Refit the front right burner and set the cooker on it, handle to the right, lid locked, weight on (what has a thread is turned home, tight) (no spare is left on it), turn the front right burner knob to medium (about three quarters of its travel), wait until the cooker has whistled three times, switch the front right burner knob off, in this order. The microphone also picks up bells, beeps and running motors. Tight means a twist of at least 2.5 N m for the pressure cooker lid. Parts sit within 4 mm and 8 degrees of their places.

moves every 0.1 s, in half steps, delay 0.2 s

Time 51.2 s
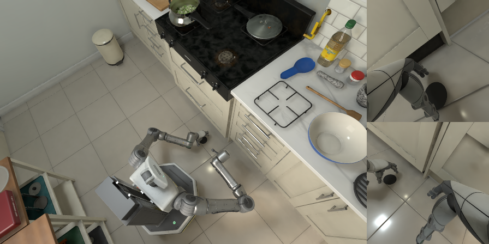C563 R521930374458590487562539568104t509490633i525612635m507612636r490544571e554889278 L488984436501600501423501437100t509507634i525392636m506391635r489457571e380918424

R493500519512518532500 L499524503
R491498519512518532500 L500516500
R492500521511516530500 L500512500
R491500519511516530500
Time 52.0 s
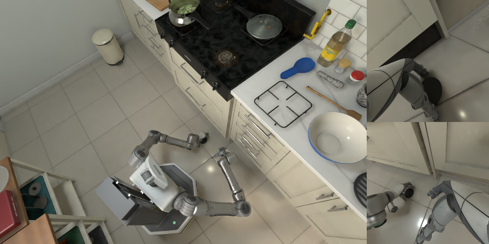C563 R516929384422560514555557562104t509490633i525612635m507612636r490544571e548901272 L488992437501600501423502437100t509507634i525392636m506391635r489457571e381921421

R487502519511516530500
R489502520511516530500
R487502521512516532500
R489502520512518532500
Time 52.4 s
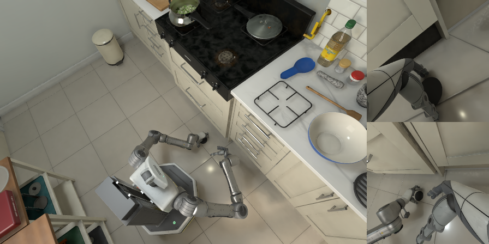C563 R513929389413539529548564560104t509490633i525612635m507612636r490544571e543909270 L488991437501600501423502437100t509507634i525392636m506391635r489457571e381921421

R488502518511516530500
R489502516509514525500
R490502513506512519500
R494498507505506511500
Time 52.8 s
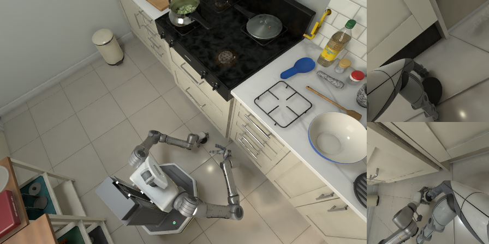C563 R510929394410516542540569560104t509490633i525612635m507612636r490544571e536917268 L488992437501600501423502437100t509507634i525392636m506391635r489457571e381921421

hold
hold
hold
hold
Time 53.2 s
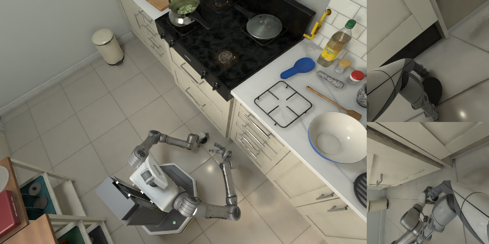C563 R510929395411508545538570560104t509490633i525612635m507612636r490544571e534919268 L488992437501600501423502437100t509507634i525392636m506391635r489457571e381921421

hold
R496500502
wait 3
L500500500
R500498500 L500502500
L500502500
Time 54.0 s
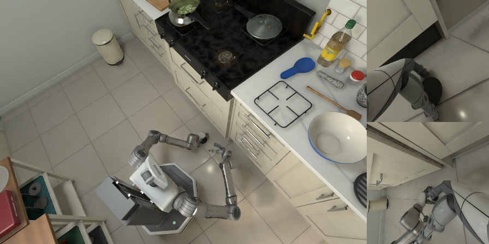C563 R509929396411509545538570560104t509490633i525612635m507612636r490544571e534919268 L488992437501600501423502437100t509507634i525392636m506391635r489457571e381921421

L500502500
L500504500
Lt500499500
L497504499m501500501
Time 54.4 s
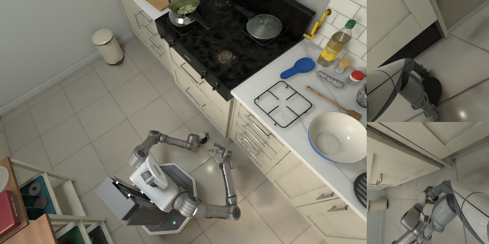C563 R509929396411509545538570560104t509490633i525612635m507612636r490544571e534919268 L488992437501600501423502437100t509508634i525392636m506391635r489457571e381921421

Lt500498500
hold
L500504500498500501500
hold
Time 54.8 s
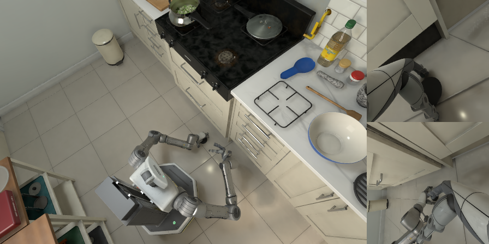C563 R509929396411509545538570560104t509490633i525612635m507612636r490544571e534919268 L488992437501600502423502437100t509507633i525392636m507391635r489457571e381922421

hold
L499500498500500500500t501495500i500503500m500504500
L497502499498500501500t501492500i500506500m500507500
L497504499t502489501i500509500m500510500
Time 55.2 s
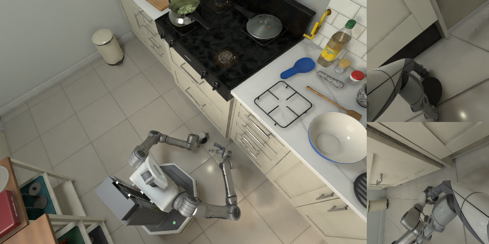C563 R509929396411509545538570560104t509490633i525612635m507612636r490544571e534919268 L488992437502600502423503437098t509507633i525393636m507392635r489457571e381922421

Lt501493501i500504500m500506501
Lt501493501i500503500m500506501
Li500503499
Lt501494500i500503500m500505500
hold
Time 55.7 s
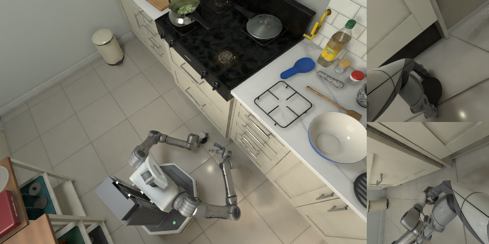C563 R509929396411509545538570560104t509490633i525612635m507612636r490544571e534919268 L488992437501600501423502437084t510500633i525403636m507397635r489457571e381921421

hold
Lm500505500
Lt500494501i500501500m500502500
Lt501489501i500504500m500505500r500500497
Lt501488501
Lt501488501r500500497
Lt501488500i500503500m500504500r500500497
Lt501490500m500503500r500500497
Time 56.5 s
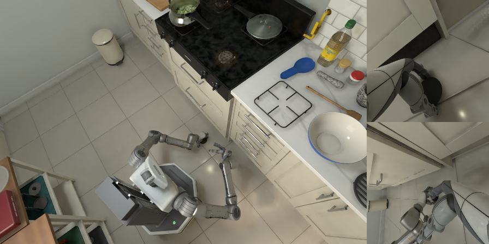C563 R509929396411509545538570560104t509490633i525612635m507612636r490544571e534919268 L488992437501600501423501437079t511498634i525405636m507400635r489457568e381921421

Lt500490500i500503500r500500497
Lt500491500i500504500m500503500r500499497
Lt500492501i500503500m500502501
Lt500493501r500499499
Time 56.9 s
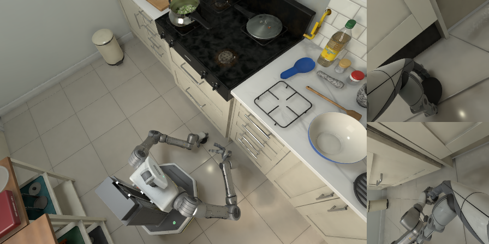C563 R509929396411509545538570560104t509490633i525612635m507612636r490544571e534919268 L488992437501600501423501437077t511497633i525405635m507402635r489456565e381921421

Lt500494500i500502500m500501500r500500501
Lt500495500r500500502
Li500501500r500500503
Lm500500501r500500503
Lt500496500
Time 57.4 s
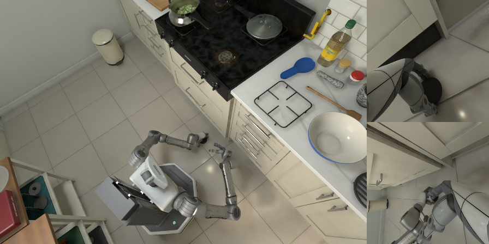C563 R509929396411509545538570560104t509490633i525612635m507612636r490544571e534919268 L488992437501600501423501437077t511497633i525406635m507402635r489456566e381921421

Lr500501502
Lm500499500
L499506498501500502500t500492501i500503500m500501500
L499504498504500505500t501490501i500504500m500502500r500499498
Lt501489501m500503500r500500497
